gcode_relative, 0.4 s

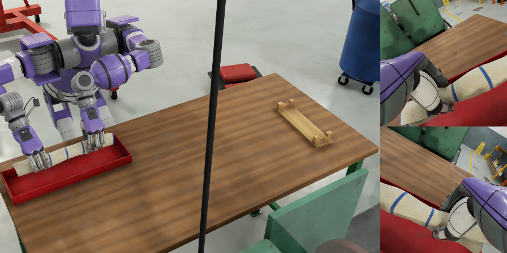R 546 -357 962, 7 16 -99, 100 -2 7, 25, tips 15 17 125, 21 57 126, 4 57 127, -13 65 121. L 546 -193 963, 6 -14 -99, -100 -1 -6, 25, tips 14 -18 125, 22 -56 127, 4 -59 125, -13 -58 122. Base. Camera 1791 -622 2065, -65 44 -62, 54 84 4

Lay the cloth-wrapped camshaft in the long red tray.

T1 G91 G1 X-1.1 Y0.0 Z-7.3 A0.0 B0.0 C0.0 S10.2
T2 G91 G1 X-1.5 Y-0.5 Z-6.8 A0.0 B0.0 C0.0 S10.0
